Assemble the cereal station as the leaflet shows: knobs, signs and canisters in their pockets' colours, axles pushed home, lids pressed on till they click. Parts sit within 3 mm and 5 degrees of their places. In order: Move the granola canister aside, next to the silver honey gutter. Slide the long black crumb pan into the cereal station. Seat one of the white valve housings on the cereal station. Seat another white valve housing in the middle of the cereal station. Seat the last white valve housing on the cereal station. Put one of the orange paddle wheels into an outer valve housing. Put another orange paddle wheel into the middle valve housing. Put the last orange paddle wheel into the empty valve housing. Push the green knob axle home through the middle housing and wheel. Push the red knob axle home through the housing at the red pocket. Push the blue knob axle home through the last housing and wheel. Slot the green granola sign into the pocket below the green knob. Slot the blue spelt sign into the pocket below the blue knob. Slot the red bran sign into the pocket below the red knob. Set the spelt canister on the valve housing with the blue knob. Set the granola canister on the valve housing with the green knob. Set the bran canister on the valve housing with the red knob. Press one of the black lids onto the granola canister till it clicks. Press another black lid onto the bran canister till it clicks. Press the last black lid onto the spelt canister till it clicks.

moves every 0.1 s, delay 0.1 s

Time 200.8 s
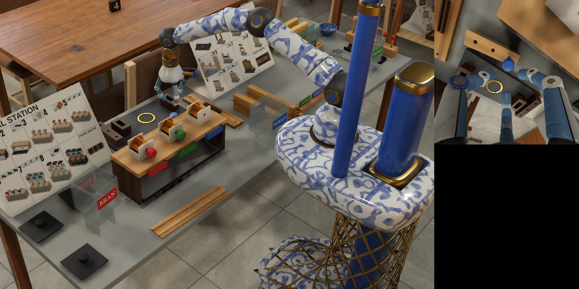C538 R463799687500600500436500423045t500469647i526515647m473515647e538710668

hold
hold
hold
R501509499501498500500
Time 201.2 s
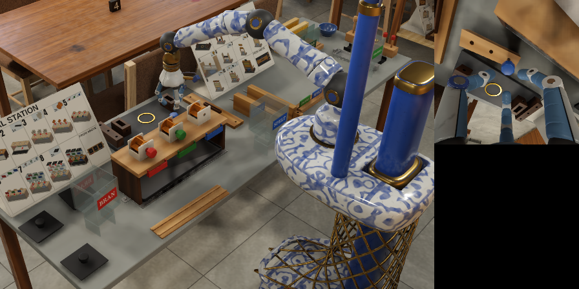C538 R463801686500600499436500423045t500469647i526515647m473515647e538710668

R501518499500496500500
R501524499500496500500
R501524500500497500500
R501521499
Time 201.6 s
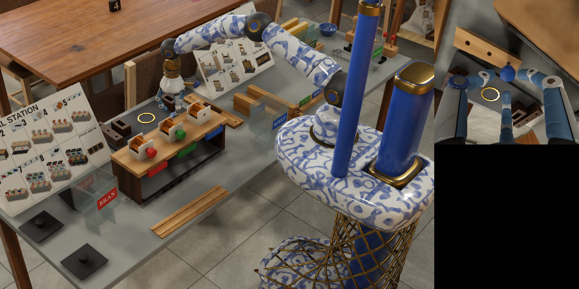C538 R464810686500600500440500420045t500469647i526515647m473515647e536715669

R500516499
R500509500
hold
hold
